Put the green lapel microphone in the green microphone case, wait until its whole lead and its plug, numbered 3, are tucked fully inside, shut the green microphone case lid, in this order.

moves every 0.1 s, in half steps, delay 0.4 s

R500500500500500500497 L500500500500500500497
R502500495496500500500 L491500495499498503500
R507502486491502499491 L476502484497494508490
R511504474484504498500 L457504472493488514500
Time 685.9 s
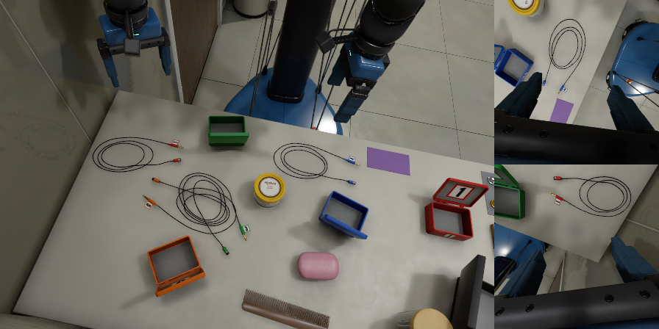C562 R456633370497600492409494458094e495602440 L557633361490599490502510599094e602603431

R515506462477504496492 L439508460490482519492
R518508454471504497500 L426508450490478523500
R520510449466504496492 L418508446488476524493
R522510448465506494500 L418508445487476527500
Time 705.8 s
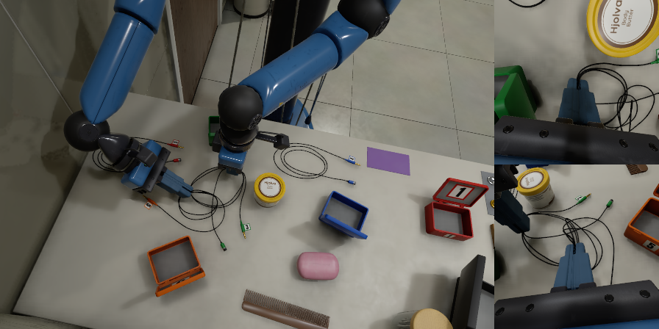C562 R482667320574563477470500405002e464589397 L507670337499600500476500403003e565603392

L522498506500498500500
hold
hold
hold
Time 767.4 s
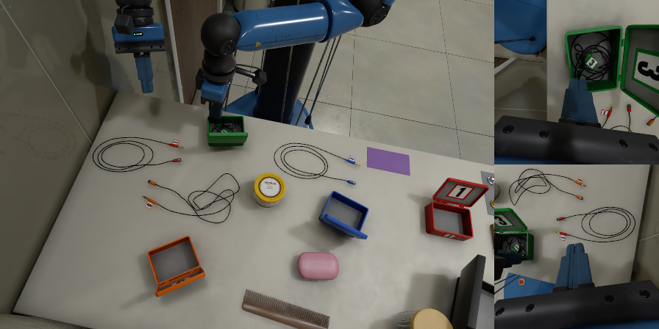C562 R458644369508583444402496481000e498606466 L494667372496600495477494403000e570607406

hold
hold
hold
hold
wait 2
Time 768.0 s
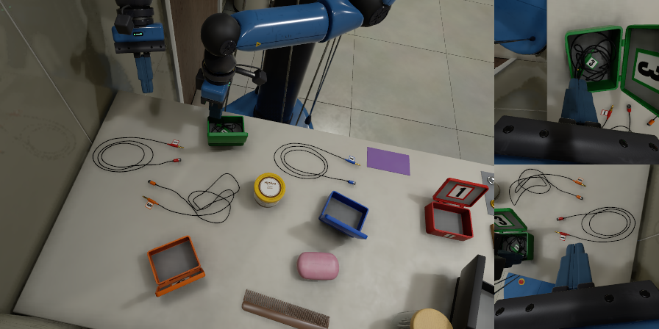C562 R458644369508583444402496481000e498606466 L494667372496600495477494403000e570607406

hold
hold
hold
hold
hold
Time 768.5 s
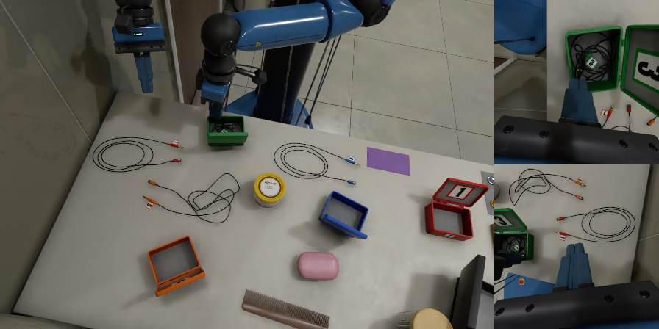C562 R458644369508583444402496481000e498606466 L494667372496600495477494403000e570607406

hold
hold
L501502487505498496500
L502504476508496494500
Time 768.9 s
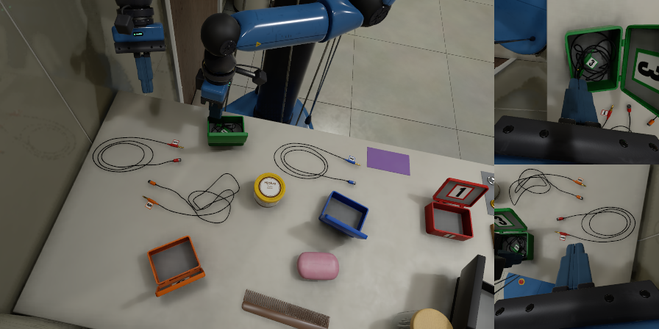C562 R458644369508583444402496481000e498606466 L494667372496600495477494403000e570607406

L505510476506500495500
L507516482504506495500
L509518489502512496500
L511520492500516497500
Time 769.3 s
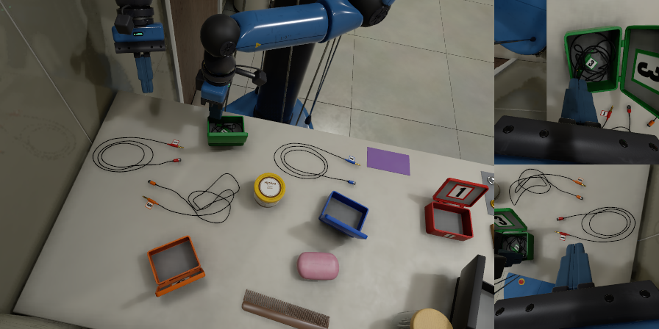C562 R458644369508583444402496481000e498606466 L494667371497600496477495403000e569607405

L512522496499516498500
L509520496499514498500
L508512497500510500500
L502504499
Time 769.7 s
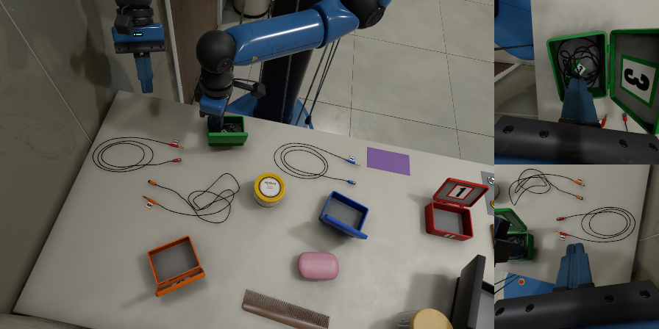C562 R457644369508583444402496481000e498606466 L495670367501600500473500404000e566606402

L500502500500500500500
hold
hold
hold
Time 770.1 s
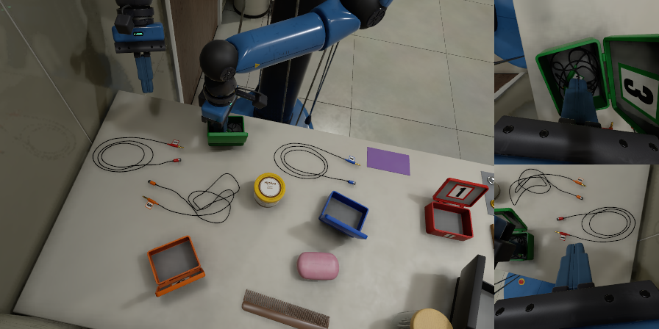C562 R458644369508583444402496481000e498606466 L497674366502600499463500407000e567606402

hold
hold
hold
hold
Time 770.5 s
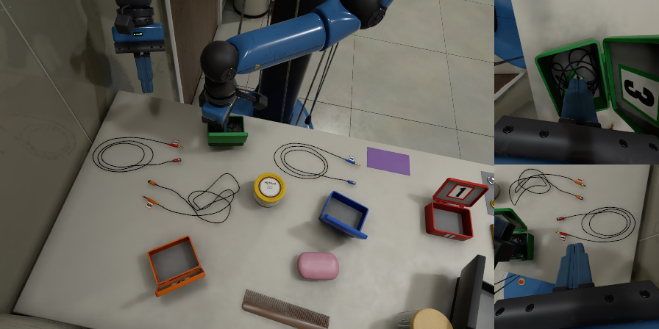C562 R458644369508583444402496481000e498606466 L497674366502600500463500407000e567606402

hold
hold
hold
hold
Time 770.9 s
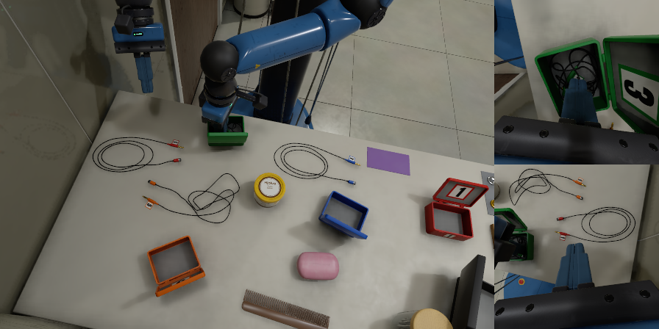C562 R458644369508583444402496481000e498606466 L497674366502600500463500407000e567606402

hold
hold
hold
hold
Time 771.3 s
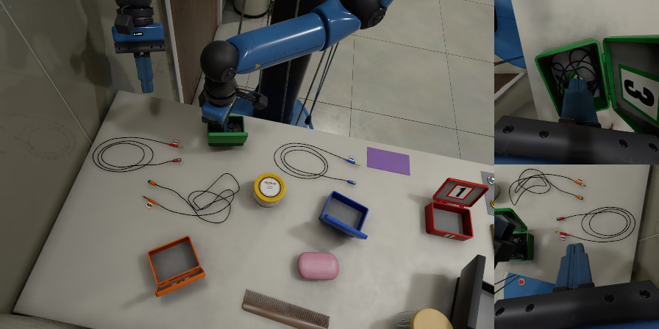C562 R458644369508583444402496481000e498606466 L497674366502600499463500407000e567606402

hold
hold
hold
hold
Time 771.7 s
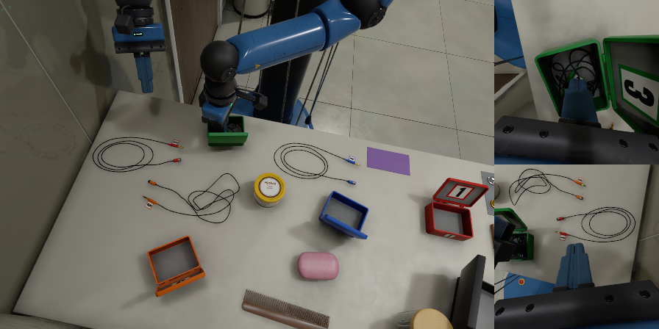C562 R458644369508583444402496481000e498606466 L497674366502600500463500407000e567606402

hold
hold
hold
hold
